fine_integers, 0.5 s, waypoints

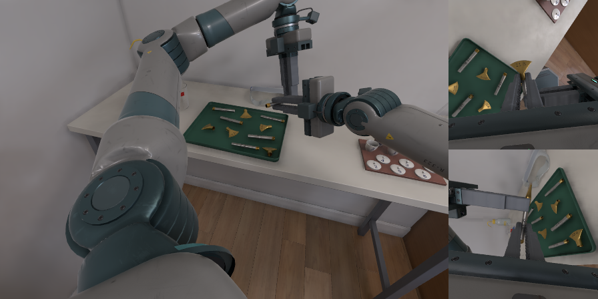R 485 502 162, -1 93 -38, -1 -38 -93, 10. L 538 510 167, 0 -38 -93, 1 -93 38, 12. Camera 94 79 470, 35 67 -65, 89 -46 0
48526,50158,16239,-19602,12,143,957,53846,51035,16690,27552,135,-3,1178

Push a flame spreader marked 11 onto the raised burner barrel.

49058,50092,16153,-19585,-8,108,0,53771,50978,16586,27551,126,-45,0
